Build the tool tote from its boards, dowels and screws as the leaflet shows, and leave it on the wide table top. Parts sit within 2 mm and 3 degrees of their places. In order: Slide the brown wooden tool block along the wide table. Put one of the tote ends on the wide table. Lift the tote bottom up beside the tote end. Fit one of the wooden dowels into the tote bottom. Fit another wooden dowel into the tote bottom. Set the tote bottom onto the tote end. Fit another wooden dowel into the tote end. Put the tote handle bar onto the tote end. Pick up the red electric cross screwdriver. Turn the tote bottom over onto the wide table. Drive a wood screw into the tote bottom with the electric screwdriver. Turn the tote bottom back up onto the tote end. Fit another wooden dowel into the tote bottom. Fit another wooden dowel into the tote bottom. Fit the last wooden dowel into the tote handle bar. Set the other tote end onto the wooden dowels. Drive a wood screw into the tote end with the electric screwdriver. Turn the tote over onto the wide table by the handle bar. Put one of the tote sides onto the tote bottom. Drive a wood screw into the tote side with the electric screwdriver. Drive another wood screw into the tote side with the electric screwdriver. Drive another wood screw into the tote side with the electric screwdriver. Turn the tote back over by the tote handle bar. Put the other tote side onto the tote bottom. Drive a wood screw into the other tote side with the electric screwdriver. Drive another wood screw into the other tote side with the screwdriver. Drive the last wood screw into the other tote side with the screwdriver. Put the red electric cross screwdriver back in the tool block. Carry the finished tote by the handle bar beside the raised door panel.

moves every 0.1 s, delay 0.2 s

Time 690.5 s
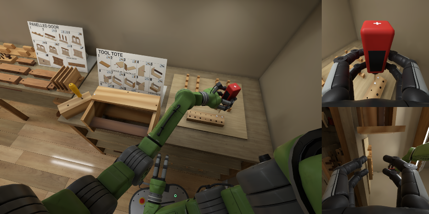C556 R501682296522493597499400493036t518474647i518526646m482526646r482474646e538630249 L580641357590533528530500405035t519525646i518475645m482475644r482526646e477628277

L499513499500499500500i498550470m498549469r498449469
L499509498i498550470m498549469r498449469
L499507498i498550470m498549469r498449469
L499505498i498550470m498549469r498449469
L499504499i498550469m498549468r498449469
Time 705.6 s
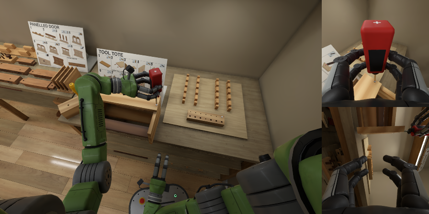C556 R502681297522493597499400493036t518474647i518526646m482526646r482474646e539630250 L494617355590532529531500405035t519525646i518475645m482475644r482526646e445631269

hold
L501510501
hold
hold
L500510501
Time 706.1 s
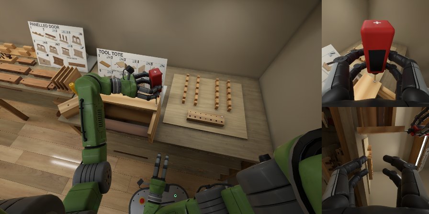C556 R502681297522493597499400493036t518474647i518526646m482526646r482474646e539630250 L494617355590532529531500405035t519525646i518475645m482475644r482526646e445631269

hold
L500511500
hold
L501511501
hold
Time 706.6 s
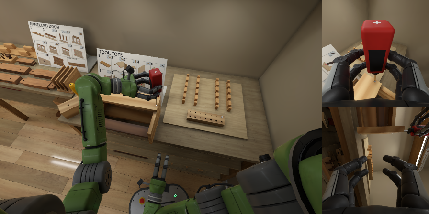C556 R502681297522493597499400493036t518474647i518526646m482526646r482474646e539630250 L494618355590532529531500405035t519525646i518475645m482475644r482526646e445631269

hold
L500511501
hold
hold
L501511501
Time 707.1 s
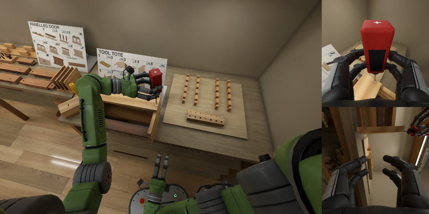C556 R502681297522493597499400493036t518474647i518526646m482526646r482474646e539630250 L494618355590532529531500405035t519525646i518475645m482476644r482526646e445631269

hold
hold
L500512501
hold
hold
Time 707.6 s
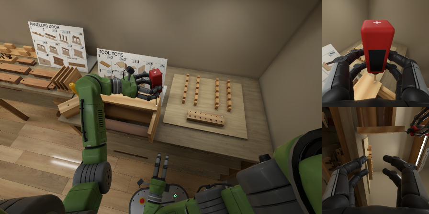C556 R502681297522493597499400493036t518474647i518526646m482526646r482474646e539630250 L494618355590532529531500405035t519525646i518475645m482476644r482526646e445632269

hold
L501512501
hold
hold
hold
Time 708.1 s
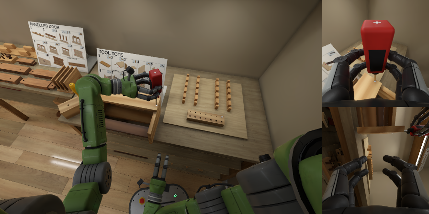C556 R502681297522493597499400493036t518474647i518526646m482526646r482474646e539630250 L494618355590532529531500405035t519525646i518475645m482476644r482526646e445632268

L501512501
hold
L500512501
L500512501
hold
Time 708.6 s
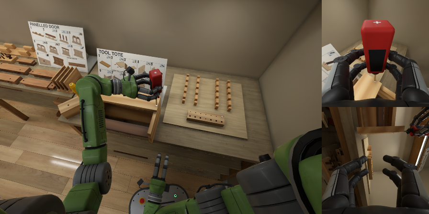C556 R502681297522493597499400493036t518474647i518526646m482526646r482474646e539630250 L494619355590532529531500405035t519525646i518475645m482476644r482526646e445632268

L501513501
hold
hold
hold
hold
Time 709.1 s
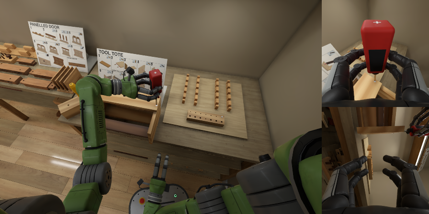C556 R502681297522493597499400493036t518474647i518526646m482526646r482474646e539630250 L494619356590532530531500405035t519525646i518475645m482476644r482526646e445632268

hold
hold
hold
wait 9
L501503501
L501494501
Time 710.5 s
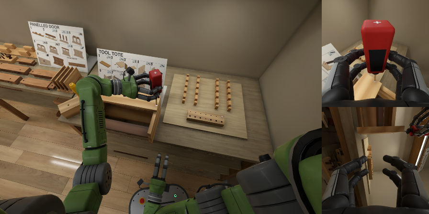C556 R502681297522493597499400493036t518474647i518526646m482526646r482474646e539630250 L494619356590532530532500405035t519525646i518475645m482476644r482526646e445632268

L505485501
L512479500
L529490498
L545505497501501500500
L553515497
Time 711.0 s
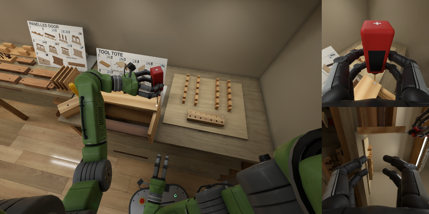C556 R502681296522493597499400493036t518474647i518526646m482526646r482474646e539629248 L497614355590533528530499405035t519525646i518475645m482475645r482526646e446630269

Re500499500 L554516499e517509497
L553516499
L553515499
L553515498
L553515498
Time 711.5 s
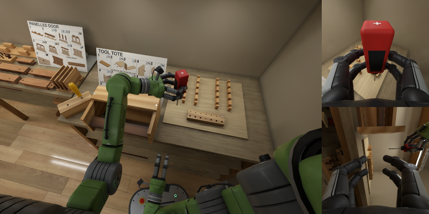C556 R502681297522493597499400493036t518474647i518526646m482526646r482474646e539628249 L523620355590533527529499404034t519525646i518475645m482475645r482526646e454632269

L553515498
L553515498
L552516498
L551515499
L548513499
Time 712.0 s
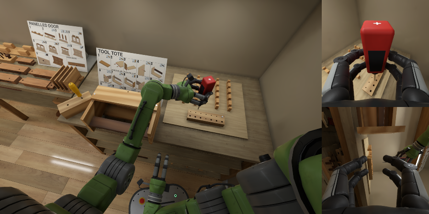C556 R502681296522493597499400493036t518474647i518526646m482526646r482474646e538629249 L551629355590533527529499404034t519525646i518475645m482475645r482526646e464632271

L543512498
L537510498
L532508498
L527506499
L522505499
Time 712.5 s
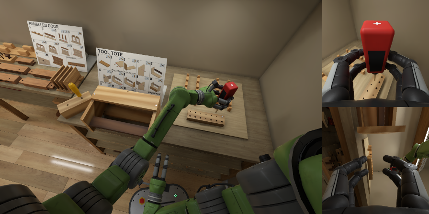C556 R501681296522493597499400493036t518474647i518526646m482526646r482474646e538629249 L576637354590533527529499404034t519525646i518475645m482475645r482526646e475628275

L516503499
L510502499
L505500499
hold
hold
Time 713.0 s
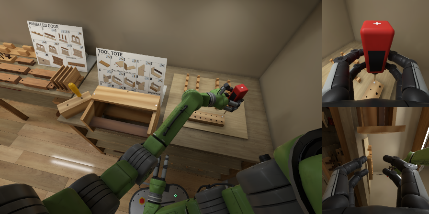C556 R501681296522493597499400493036t518474647i518526646m482526646r482474646e538629249 L587640354590533527529500404034t519525646i518475645m482475645r482526646e481625278

hold
Lm499549470
hold
L498498499
L497498499
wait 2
L499498499
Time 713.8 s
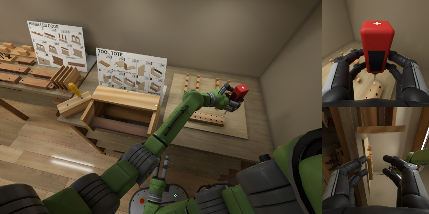C556 R501681296522493597499400493036t518474647i518526646m482526646r482474646e538629249 L587640354590533528529500404034t519525646i518475645m482475645r482526646e481625278

L499499499
L499506499500499500500
L498512499
L498513499
L499510500500499499500
L499508499
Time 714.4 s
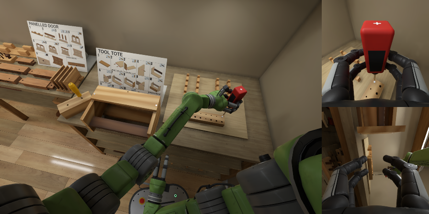C556 R501681296522493597499400493036t518474647i518526646m482526646r482474646e538629249 L587644355590533528530500405034t519525646i518475645m482475645r482526646e481626278

L499505499
L499504499
L499503498
L498503498
hold
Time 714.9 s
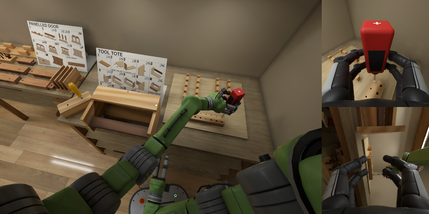C556 R501681296522493597499400493036t518474647i518526646m482526646r482474646e538629249 L587647355590532529531499405034t519525646i518475645m482475645r482526646e481626278

L499503499
hold
hold
hold
hold
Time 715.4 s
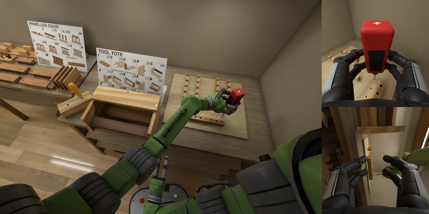C556 R502681297522493597499400493036t518474647i518526646m482526646r482474646e538629249 L587648355590532529531499405034t519525646i518475645m482475645r482526646e481627278

Lt500462480i499550469m499549470r499449469
hold
hold
hold
hold
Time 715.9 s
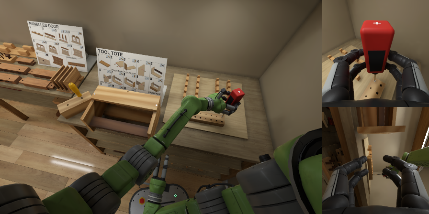C556 R502681297522493597499400493036t518474647i518526646m482526646r482474646e538629249 L587648355590532529531499405035t519525646i518475645m482475645r482526646e481627278

hold
hold
hold
hold
hold
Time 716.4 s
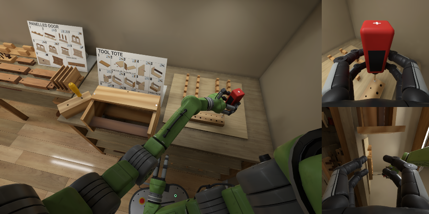C556 R502681297522493597499400493036t518474647i518526646m482526646r482474646e538629249 L587648355590532529531499405035t519525646i518475645m482475645r482526646e481627278

hold
hold
L499493499
L499485499
L500478499
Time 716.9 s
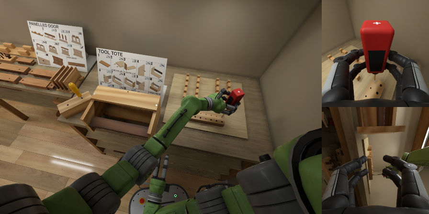C556 R502681297522493597499400493036t518474647i518526646m482526646r482474646e538629249 L587648355590533529531499405035t519525646i518475645m482475645r482526646e481627278

L499477498
L498473498
L494467500
L480466502
L465468505
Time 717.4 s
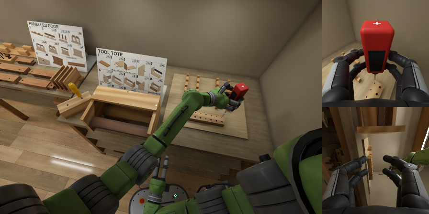C556 R501681296522493597499400493036t518474647i518526646m482526646r482474646e538629249 L586637355590533529531499405035t519525646i518475645m482475645r482526646e481625277

L455469506
L451471506i499550469m499549469r499449469
L451473506
L452473506
L452473507
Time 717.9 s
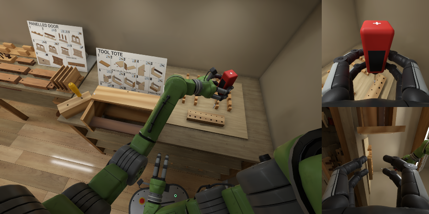C556 R502681296522493597499400493036t518474647i518526646m482526646r482474646e538629249 L566621358590533529531499405035t519525646i518475645m482475645r482526646e473625277

L451474507
L450476507
L449481507
L448483507
L447485507
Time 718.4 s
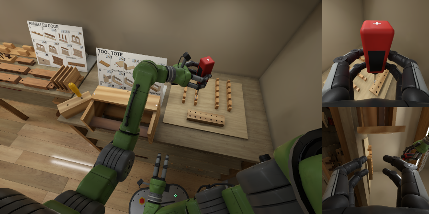C556 R502681296522493597499400493036t518474647i518526646m482526646r482474646e538629249 L540609362590533529531499405035t519525646i518475645m482475645r482526646e463624278

L447486507
L447486507
L447486507
L447487507
L446491508
